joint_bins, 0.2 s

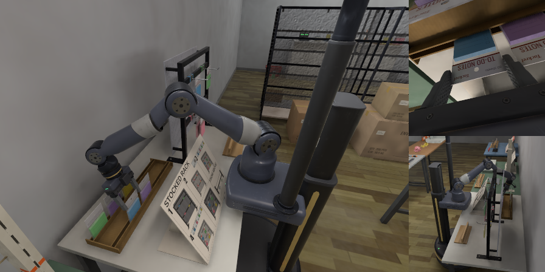R joints -28 65 51 9 83 -157, 514 282 121, -36 -2 -93, 3 -100 0, 81. Torso joints 510. Base. Camera 87 706 749, 25 -81 -53, -95 -30 1

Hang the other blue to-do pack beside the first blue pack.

128 126 128 128 130 128 178 128 128 128 128
